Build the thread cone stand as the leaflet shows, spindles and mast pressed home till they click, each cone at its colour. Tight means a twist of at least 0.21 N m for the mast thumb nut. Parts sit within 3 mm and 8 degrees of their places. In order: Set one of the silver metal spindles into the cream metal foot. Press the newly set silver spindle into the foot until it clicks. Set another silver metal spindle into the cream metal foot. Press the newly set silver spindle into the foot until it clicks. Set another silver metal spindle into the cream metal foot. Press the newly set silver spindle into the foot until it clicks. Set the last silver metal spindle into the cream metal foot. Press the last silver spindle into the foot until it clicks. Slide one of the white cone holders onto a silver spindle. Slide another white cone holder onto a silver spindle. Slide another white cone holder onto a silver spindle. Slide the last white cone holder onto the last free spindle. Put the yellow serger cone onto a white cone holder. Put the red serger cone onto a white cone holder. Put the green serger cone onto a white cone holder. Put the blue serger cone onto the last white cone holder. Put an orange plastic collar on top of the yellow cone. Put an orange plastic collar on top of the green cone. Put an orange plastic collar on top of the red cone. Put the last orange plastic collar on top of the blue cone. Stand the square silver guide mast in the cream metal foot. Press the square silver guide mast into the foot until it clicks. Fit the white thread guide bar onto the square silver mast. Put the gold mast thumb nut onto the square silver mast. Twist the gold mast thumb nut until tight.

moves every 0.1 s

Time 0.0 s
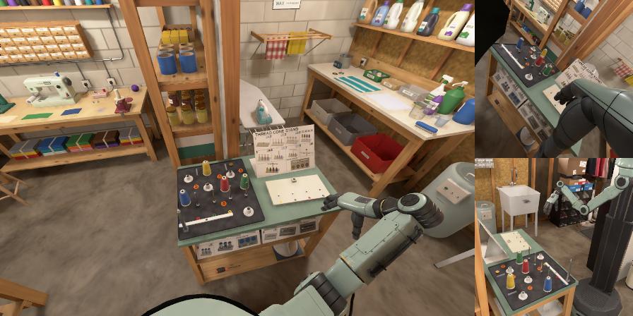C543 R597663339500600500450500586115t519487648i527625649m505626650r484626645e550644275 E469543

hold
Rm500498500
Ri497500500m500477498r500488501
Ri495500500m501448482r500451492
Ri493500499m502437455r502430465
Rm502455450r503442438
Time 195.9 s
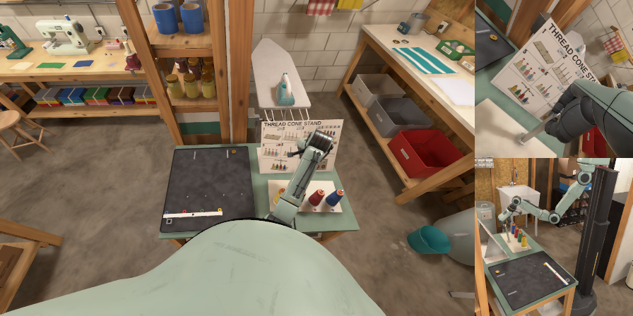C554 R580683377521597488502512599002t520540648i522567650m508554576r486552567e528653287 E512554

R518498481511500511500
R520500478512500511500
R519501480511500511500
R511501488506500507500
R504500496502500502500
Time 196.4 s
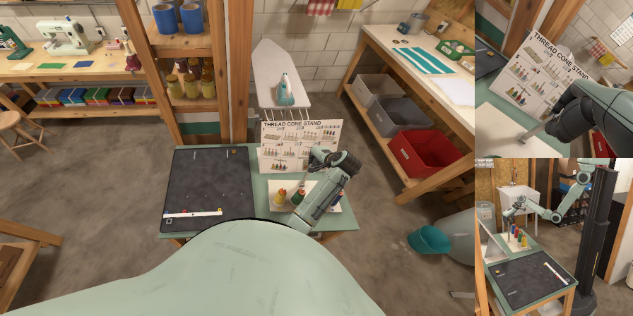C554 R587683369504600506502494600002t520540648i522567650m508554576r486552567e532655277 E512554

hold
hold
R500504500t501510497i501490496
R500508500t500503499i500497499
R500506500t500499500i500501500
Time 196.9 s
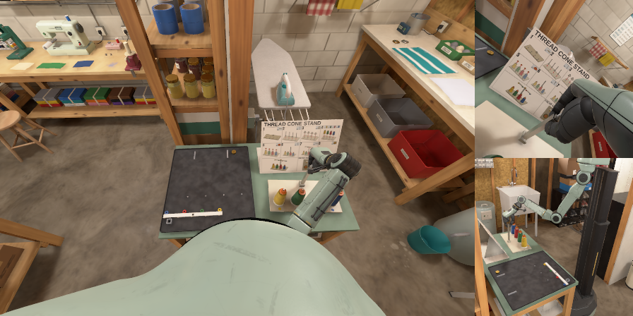C554 R587685369504600505501494600003t520539648i522568650m508554576r486552567e532655276 E512554

hold
R499497500i500501500
R499493500t500499500
R500483498t500497500i500503500
R500474496t500493500i499509499m500499503r500498503
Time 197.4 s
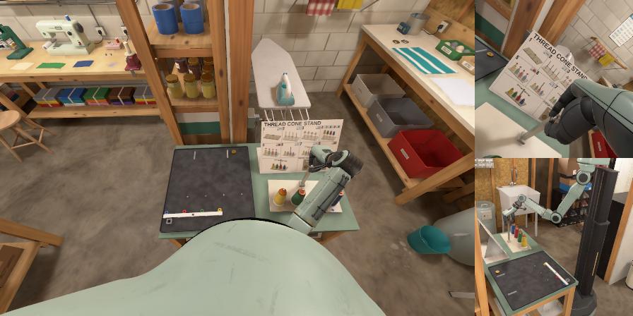C554 R587681368504600506502494600006t520537649i522570650m508554576r486552567e533655277 E512554

R500474491t500491500i498512499m500499505r500497507
R500479485t500490500i498512500m500497507r500497508
R499489484t500494500m500500508r500499507
R499498486t500498500r500500505
R500503492t500501500m500501505r500500504
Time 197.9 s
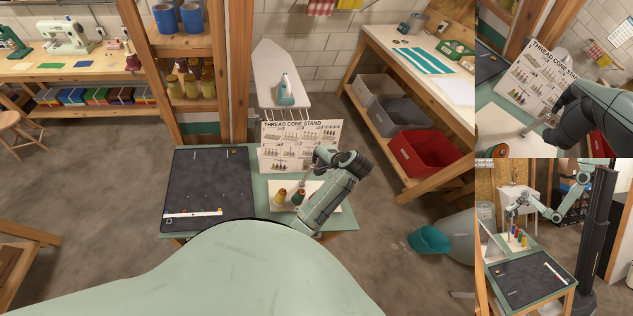C554 R587673361504600506502494600024t520526649i520585650m508552586r486549578e533656275 E512554

R500506498
R500509500m500500503
R500509500
R500511499
R500512500
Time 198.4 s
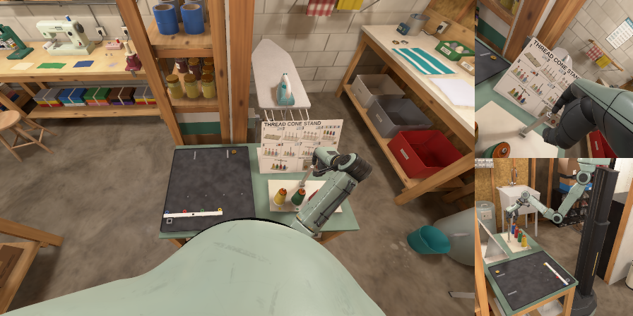C554 R587674362505600507501493600022t520527649i520584650m508552589r486548580e533656274 E512554

R500512500
hold
hold
R500503500t500501500
R500495500t500506499i500495499m500500499r500500499
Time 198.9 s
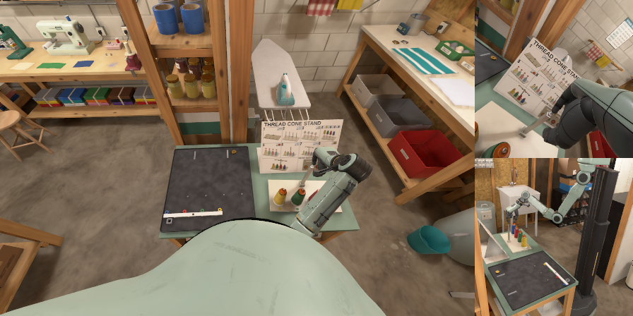C554 R587674361504600507502493600022t520528648i520585650m508552589r486548580e532656274 E512554

R500485501t500511498i501489498m500500496r500500496
R500478500t500499500i500500501m500500501r500500501
R499484499i499505501r500500502
hold
hold
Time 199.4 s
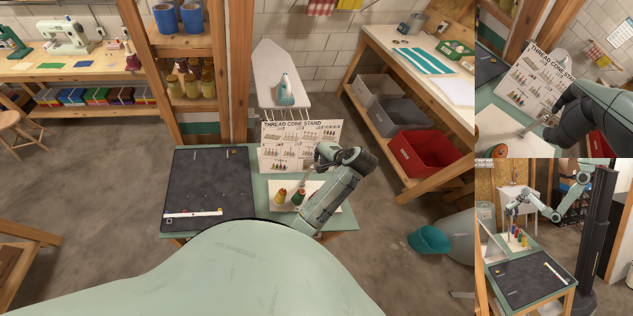C554 R587667361504600506501494600021t520528648i520584650m508552590r486548580e535655276 E512554

hold
hold
hold
Rt500499501i500502501
Rt499490502i499512502
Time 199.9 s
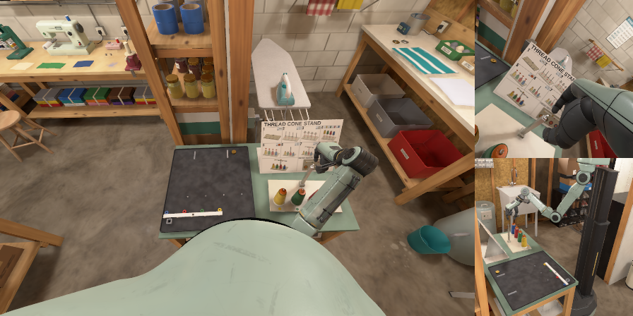C554 R587667361504600505501494600024t520527649i520586651m508552590r486549580e535655276 E512554

Rt500481503i499522502
Rt500469500i499532498
Rt501470497i501524497
Ri501516497
Rt500490497i501508498
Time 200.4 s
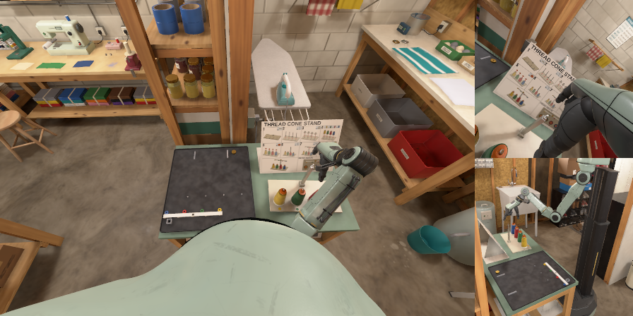C554 R587667361504600505501494600079t520489648i519623649m508552590r486549580e535655276 E512554

Rt500496499
hold
hold
hold
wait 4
R486505502t500502501i500493502
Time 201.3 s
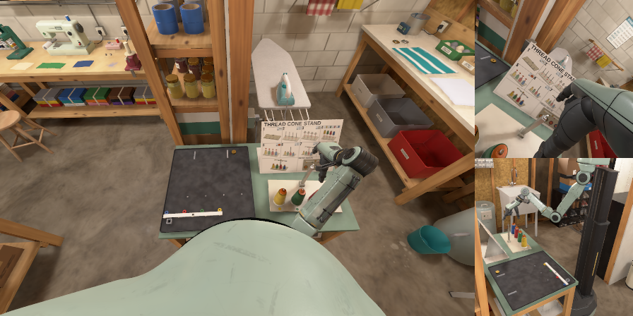C554 R587667361504600505501494600083t520487647i520625648m508552590r486549580e535655276 E512554

R470510504t500505502i500489502
R459514504t500508501i500487501
R453516504500499500500t500510501i500489500
R451518503t500510500i500490500
R451518502501499501500t500510500i500490498
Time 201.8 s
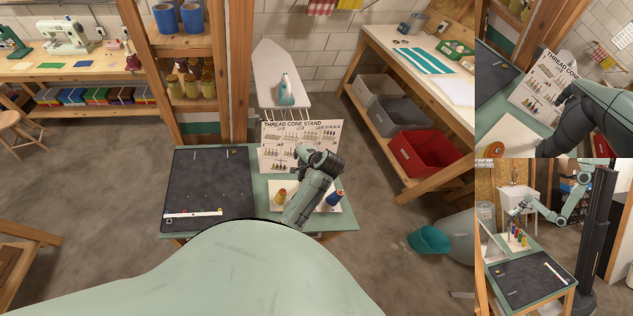C554 R568674363504600505501495600065t520497649i520609650m508552590r486549580e521660270 E512554

R451517501t500510500i500490492
R451517499t500509499i501490487
R451518497500499501500t500510493i502491484
R451518496t501510487i501497492
R451518495501499501500t502510482i501497494
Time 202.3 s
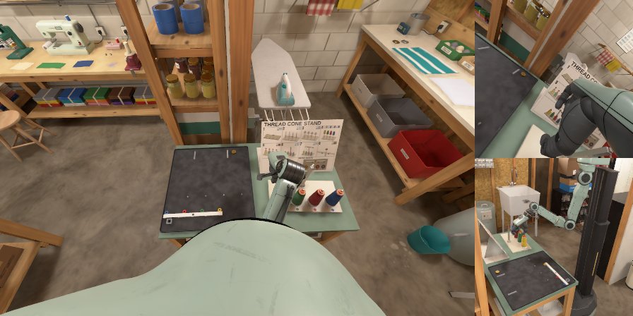C554 R537685363503600506500494600037t521516642i522591633m508552590r486549580e508664258 E512554

R451518493501499501500t500505490
R452518492t500504493
R452517491501499501500t499502499i500498499m500500499r500500499
R452517489t500500499i499500500r500499500
R453518487501499502500t500499501i500499500r500499500
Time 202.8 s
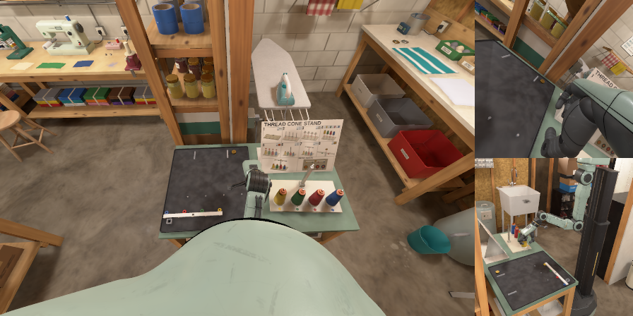C554 R513694359503600507499493600028t521523630i522588630m508552589r486548579e501666243 E512554

R453518486t501501498i500501500r500500501
R454518485500499501500m500500501r500501500
R454518483500499501500
R454518482
R455518480500499502500
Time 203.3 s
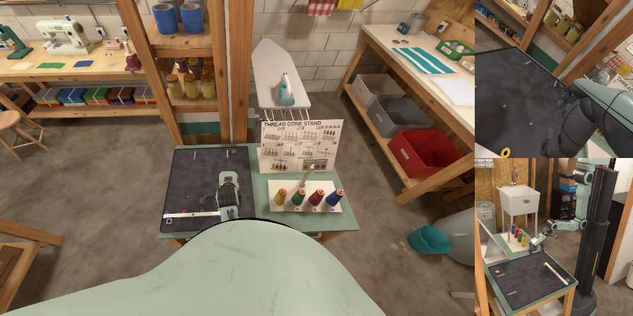C554 R484705350502600508498492600028t522524629i522589630m508552590r486549580e504665232 E512554

R456517479500498502500
R457517479
R457518477
R457518476500499501500
R458518475
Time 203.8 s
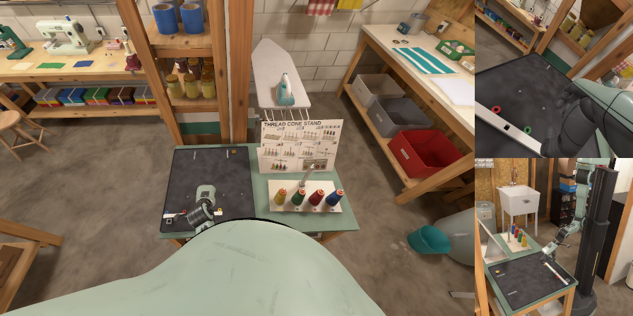C554 R460715338501600508496492600028t522524628i522589630m508552590r486549580e510664230 E512554

R462516476500499502500
R469513480
R483508488
hold
R500500500
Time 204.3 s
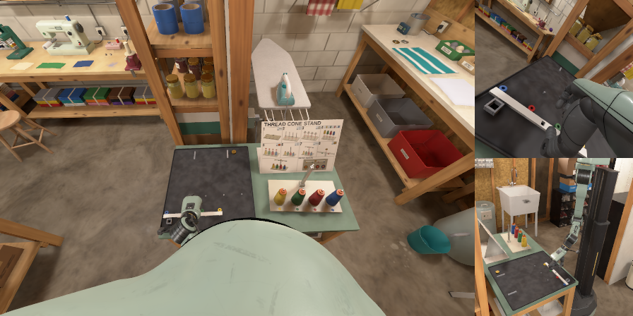C554 R447720329500600509496491599028t522524628i522589630m508552590r486549580e513664233 E512554

hold
R500501501t500502500i500499500
R498509500t500505500i500495500
R496517500
R496519500t500504500i500495500
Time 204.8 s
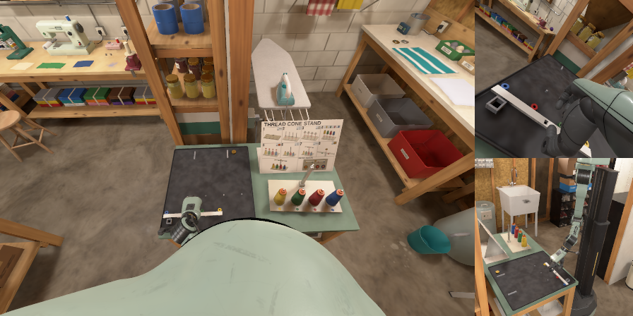C554 R446724330500600508496492600022t522528629i522585630m508552590r486549580e512664234 E512554

R496516500i500495500
R498513499t500502500i500495500
R499509499t500502500i500495500
R500505500t500503500i500495500
Rt500503500i500495500
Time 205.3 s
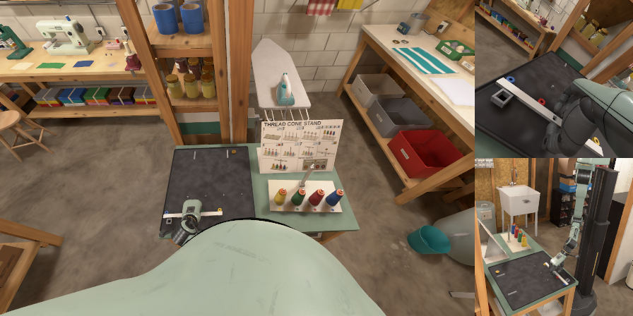C554 R445731329500600508495492600014t522532629i523578630m508552590r486549580e512665234 E512554

R500501500t500503500i500495500
Rt500503500i500495500
Rt500503500i500495500
Rt500504500i501495500
Rt500504500i501495500
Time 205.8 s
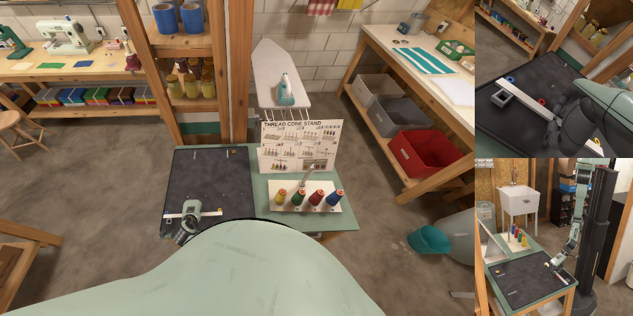C554 R445731329500600509495491600006t522537629i524570631m508552590r486549580e512665234 E512554

Rt500499500i500499500
Rt500502498i500498498m500500498r500500499
R500501500t501505497i501495497m500499496r500500496
Rt501507497i501494497
Ri501494497m500500496r500500496
R500499500t501508497i501492497m500500496r500500497
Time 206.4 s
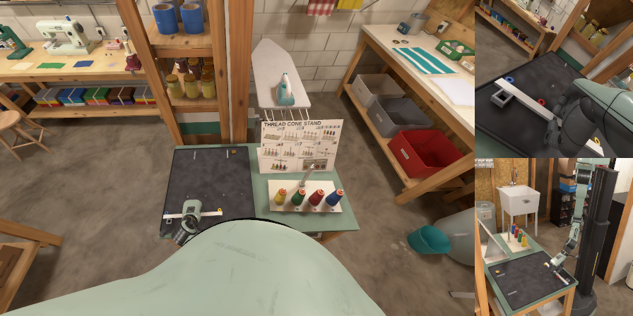C554 R445731329500600509495491600004t522537628i524569630m508552586r486549576e512665235 E512554

R500490500m500500496r500500497
R501480501500499500500m500500496r500501497
R504478507500493500500
R508482513500486500500m500500496r500501497
R509488515500483500500
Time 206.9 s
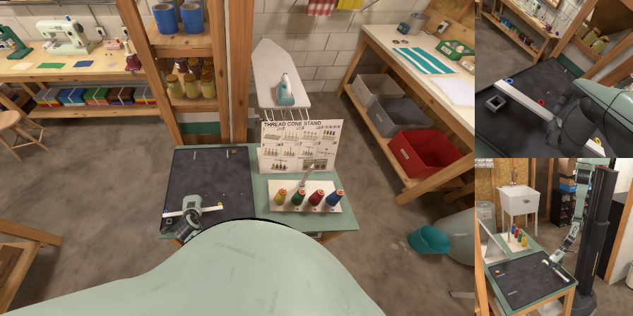C554 R446722332499600508484492598004t522537629i524569631m508552580r486550571e512664232 E512554

R509493515500483500500m500501497r500501497
R509496515500483500500
R509498514501482500500
R508499513501482500500m500501499r500501499
R508499513500483500500
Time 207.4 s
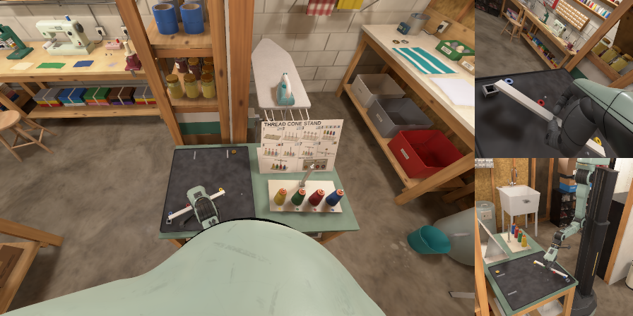C554 R451720340496600507452492588005t522537629i524569631m508553576r486551568e507665233 E512554

R508499512500483500500
R507500512500482500500
R507500512500482500500
R507500513500482500500
R507501512500482500500
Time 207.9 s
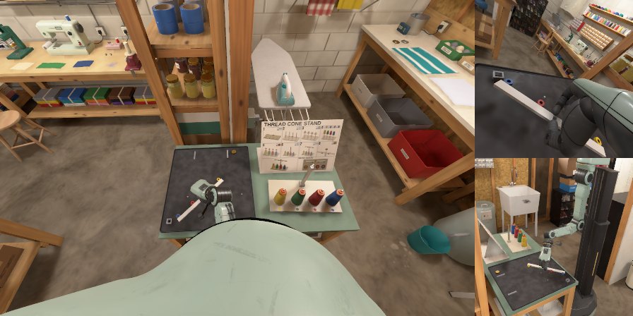C554 R455720347493600506426491566005t522537629i524569631m508554576r486552568e502666243 E512554

R508501512500483499500
R508501512500483499500
R507501512500482500500
R507501512500482500500
R507501512499483500500
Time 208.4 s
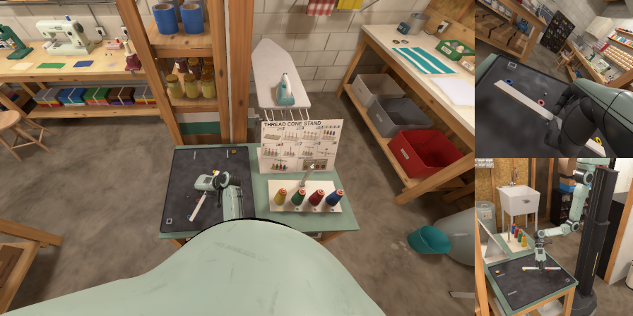C554 R459721353492600504408491537005t522537629i524569631m508554576r486552568e500665259 E512554

R507501513499483500500
R507502513500482500500
R508502513500482499500
R508502513500483499500
R508504514500483500500
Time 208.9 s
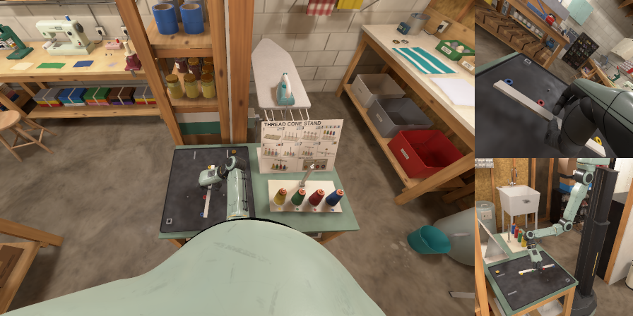C554 R463722359491600501401491508005t522537629i524569631m508554576r486552568e501660278 E512554

R508506515499483500500
R509508516499483499500
R509511515500484499500
R506513510500489500500
R502515504500495500500
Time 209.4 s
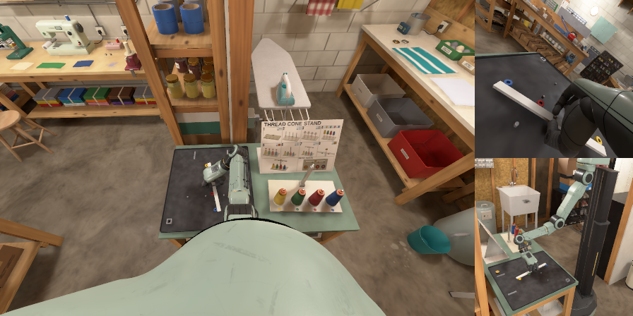C554 R468728367491600497404491475005t522537629i524569631m508554576r486552568e501650298 E512554

R501510501
R500503500
R500501500
hold
Rt501507497i501493496
Rt500503499i500497499
R500502500t500499500i500501500
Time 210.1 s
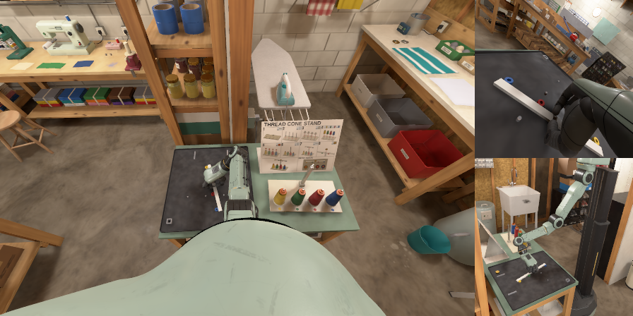C554 R468730368491600498404491474005t522537629i524569631m508554576r486552568e501649301 E512554

hold
R500500500t500499500i500501500
Rt500498500i500501500
R500498500t500497500i499503500
R500493500501500498500t500494500i499508500m500499503r500499502
R499487500501500496500t500492501i498511499m500499507r500498506
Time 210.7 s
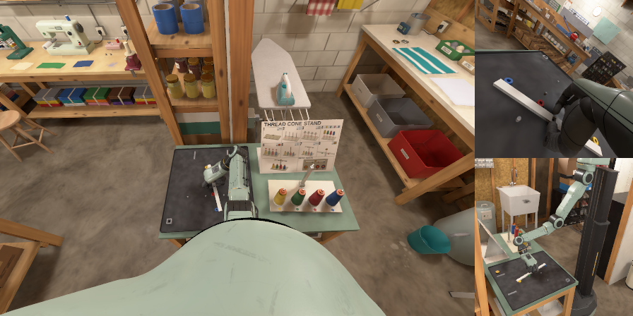C554 R468729368493600498404493474012t522533629i524574631m508553577r486551568e501650299 E512554

R499481499501505495500t500491500i499512499m500498509r500499506
R499476500501513495500t499491503i499511500m500500507r500499507
R499481499500523496500t499495501i499507500m500500506r500499506
R500491499500534498500t500499499r500499505
R501499499500540500500m499500503r500499503
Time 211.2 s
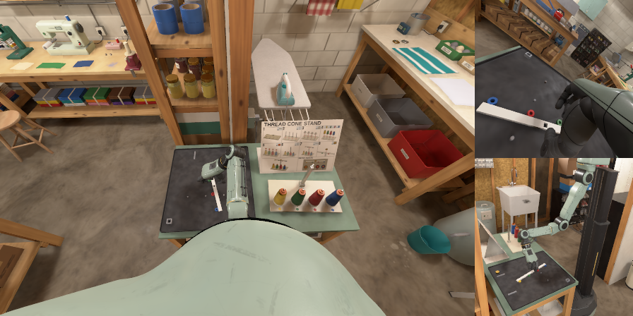C554 R468720368501600500400501508029t521522630i522589630m508552588r487549578e500657285 E512554

R500500500500540501500t501501499
R500500500501538501500
R500500500501536500500t500501500
R500501500501532500500
R500500500501530500500
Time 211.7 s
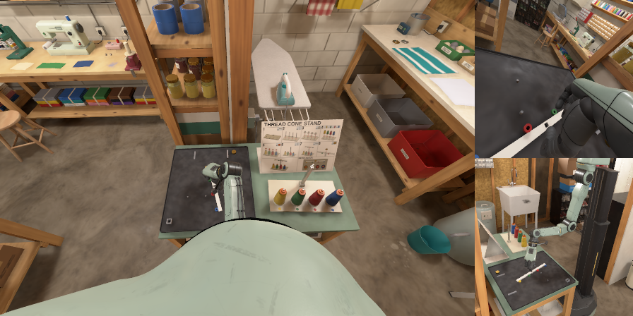C554 R468720368500600499429500570028t522524629i522589630m507552589r487548580e500664265 E512554

R500500500501529500500
R500500500501528500500
R499501500500527500500
R499500500500527500500
R500501500500526500500
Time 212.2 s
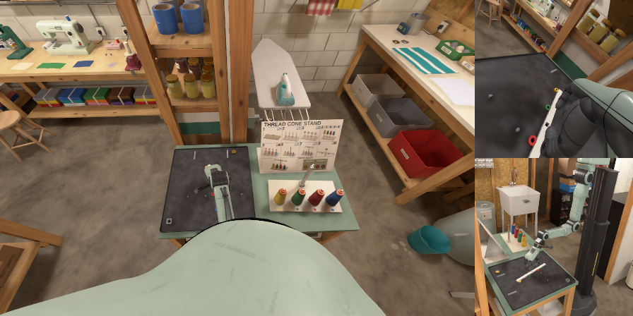C554 R468720368499600499470501595028t522524629i522589630m507552589r487548580e499665256 E512554

R500501501501526499500
R500500501501526499500
R500500500500526500500
R500500500500527500500
R500500500500529499500
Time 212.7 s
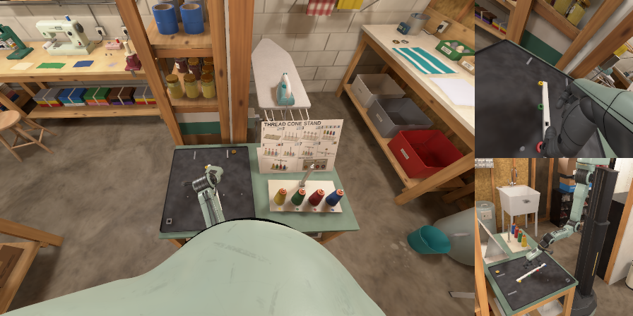C554 R468720368499600500525500597028t522524629i522589630m507552589r487548580e496665257 E512554

R499501500499530499500
R499501501499532500500
R500500500499535500500
R500500500499537500500
R499501500499539500500
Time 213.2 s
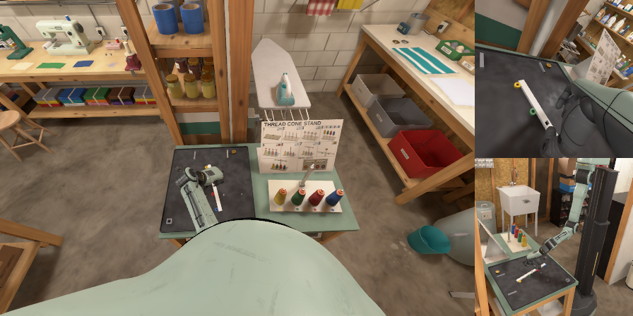C554 R468720368499600501578500562028t522524629i522589630m507552589r487548580e488662269 E512554

R500501500499540499500
R500500500498528499500
R499499500498511500500
hold
R501500499
